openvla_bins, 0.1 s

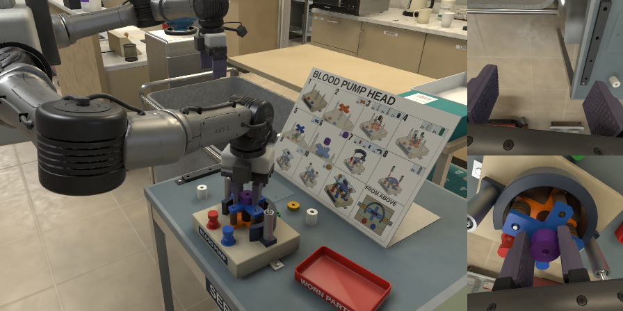R 28 80 793, 1 88 48, 95 15 -29, 29. L -59 -252 1114, 1 88 48, 38 44 -81, 94. Base. Camera 563, -1 -88 -48

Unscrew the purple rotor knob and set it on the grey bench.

128 128 128 128 91 108 0 128 128 128 128 128 128 255 128 128 128
